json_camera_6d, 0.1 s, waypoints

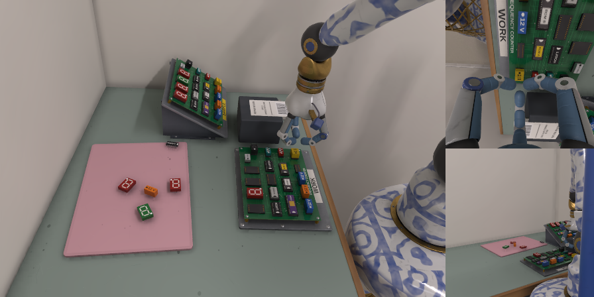R 180 -17 874, -5 77 63, -89 -32 31, 14, tips 0 -16 132, 13 8 132, -13 8 132. Base. Camera 594, 6 -77 -63
{"arm": {"position": [0.180, -0.017, 0.874], "rotation": [-0.443, 0.548, -0.710, -0.895, -0.316, 0.315], "gripper": 0.014, "thumb": [0.000, -0.016, 0.132], "index": [0.013, 0.008, 0.132], "middle": [-0.013, 0.008, 0.132]}, "base": [0.000, 0.000, 0.000]}

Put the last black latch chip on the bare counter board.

{"arm": {"position": [0.151, -0.027, 0.853], "rotation": [-0.436, 0.545, -0.716, -0.898, -0.310, 0.312], "gripper": 0.034, "thumb": [0.000, -0.026, 0.133], "index": [0.023, 0.013, 0.132], "middle": [-0.023, 0.013, 0.132]}, "base": [0.000, 0.000, 0.000]}
